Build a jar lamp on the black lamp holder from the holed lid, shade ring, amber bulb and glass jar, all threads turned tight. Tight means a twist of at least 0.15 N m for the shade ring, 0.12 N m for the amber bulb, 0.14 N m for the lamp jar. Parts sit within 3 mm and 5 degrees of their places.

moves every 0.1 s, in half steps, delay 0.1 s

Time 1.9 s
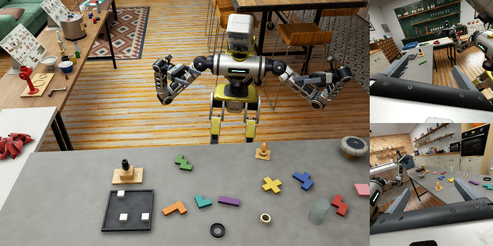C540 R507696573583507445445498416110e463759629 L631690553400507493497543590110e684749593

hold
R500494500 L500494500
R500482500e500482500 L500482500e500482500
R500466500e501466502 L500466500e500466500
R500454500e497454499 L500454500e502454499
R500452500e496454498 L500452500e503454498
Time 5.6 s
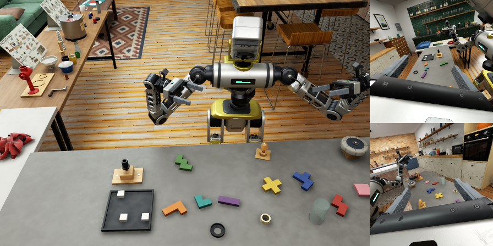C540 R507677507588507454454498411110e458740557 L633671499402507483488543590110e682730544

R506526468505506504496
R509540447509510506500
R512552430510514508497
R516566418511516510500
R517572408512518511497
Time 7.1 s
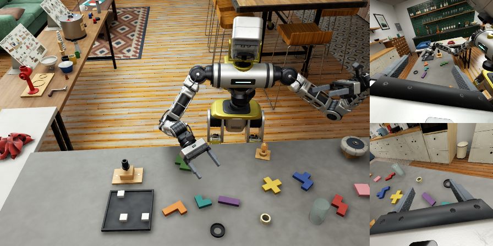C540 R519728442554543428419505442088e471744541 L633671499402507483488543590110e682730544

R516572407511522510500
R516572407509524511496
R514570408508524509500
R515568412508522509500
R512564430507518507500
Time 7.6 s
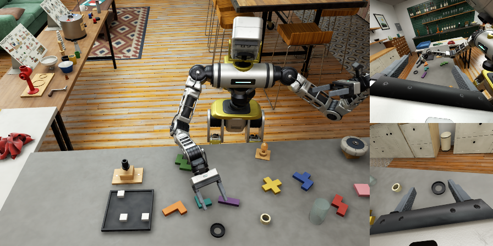C540 R522746419536553423409502458081e486741527 L633671499402507483488543590110e682730544

R509556454505512504500
R504544476
R502532492
R499520498500502500500
R500508500
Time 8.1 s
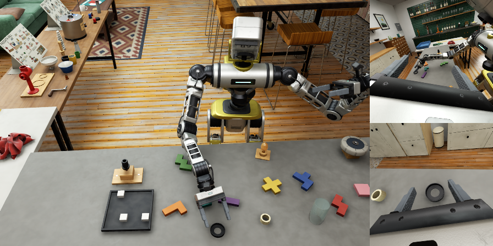C540 R524761408527557423406500467081e496737521 L633671499402507483488543590110e682730544

hold
hold
R500500500
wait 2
R502510492500500500497
R502520484
R500526488498500501497
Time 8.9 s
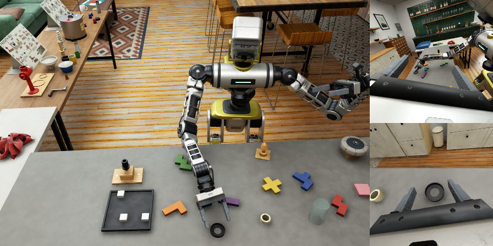C540 R524761408527557423405500467080e497737521 L633671499402507483488543590110e682730544

R498528497498500501494
R500528500
R500524500
R500514500
R500506500500500500474
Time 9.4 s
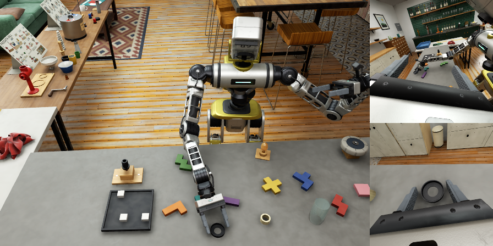C540 R524769406527557422406500467072e499737520 L633671499402507483488543590110e682730544

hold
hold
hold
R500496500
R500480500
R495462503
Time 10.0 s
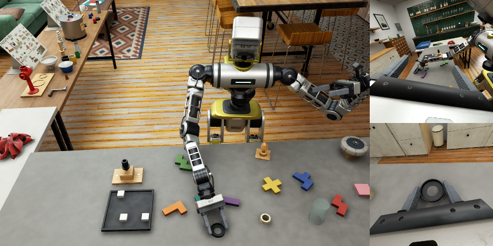C540 R525770406527557422406500467058e499737520 L633671499402507483488543590110e682730544

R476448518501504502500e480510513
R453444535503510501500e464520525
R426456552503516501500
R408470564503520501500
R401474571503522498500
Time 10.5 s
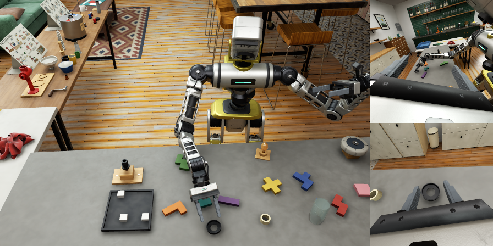C540 R515757413521558421403499474052e490741525 L633671499402507483488543590110e682730544

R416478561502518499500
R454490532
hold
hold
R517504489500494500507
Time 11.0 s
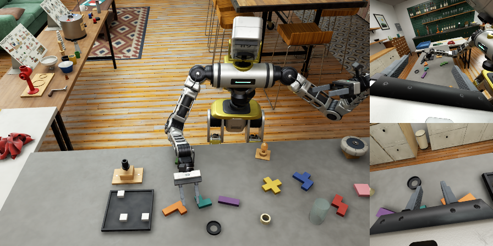C540 R498752425512559420401500486046e479745535 L633671499402507483488543590110e682730544

R535508477500486500523
R556514462500476500500
R571520452497470499511
R568526454497472499500
R554532465497478499500
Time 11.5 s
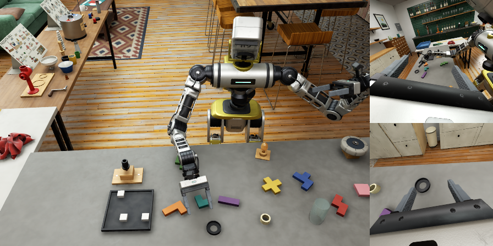C540 R510756417525558423405500470080e484741528 L633671499402507483488543590110e682730544

R530532481497488499500
R510530494500496500500
R502520499
hold
R501504502
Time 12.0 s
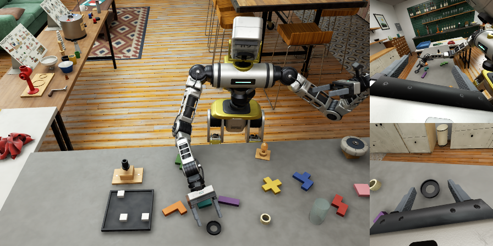C540 R517763412533558425408500460080e490739524 L633671499402507483488543590110e682730544

hold
hold
hold
R505490497
R510482494500498500500
